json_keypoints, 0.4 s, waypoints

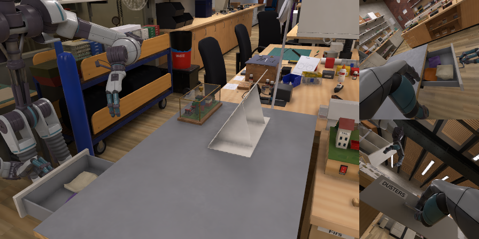R 313 -211 769, 94 -1 -35, 35 -1 94, 2, tips 22 46 153, 29 69 154, 6 69 154. L 485 77 1005, 0 0 -100, -51 86 0, 80, tips 21 -8 153, 30 -108 155, 6 -108 154. Base. Camera 1278 -839 1506, -41 80 -44, 90 44 -3
{"right": {"points": [200.5, -209.1, 810.0, 309.3, -210.7, 758.1, 316.9, -210.9, 778.9], "thumb": [21.7, 46.3, 152.5], "index": [29.3, 68.7, 154.1], "middle": [6.1, 69.0, 154.4]}, "left": {"points": [485.4, 76.6, 1125.4, 459.4, 119.9, 1005.6, 510.6, 34.0, 1005.2], "thumb": [20.8, -7.7, 153.2], "index": [30.1, -108.0, 154.8], "middle": [5.8, -108.1, 154.3]}, "base": [0.0, 0.0, 0.000]}

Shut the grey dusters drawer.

{"right": {"points": [217.7, -209.2, 809.4, 327.2, -210.9, 759.4, 334.0, -211.0, 778.3], "thumb": [24.7, 72.2, 142.0], "index": [28.9, 52.4, 147.5], "middle": [6.6, 58.8, 149.7]}, "left": {"points": [485.0, 76.6, 1125.6, 459.1, 119.8, 1005.9, 510.3, 34.1, 1005.4], "thumb": [20.9, -7.5, 153.2], "index": [30.0, -107.4, 154.8], "middle": [5.9, -107.6, 154.4]}, "base": [0.1, 0.0, 0.000]}
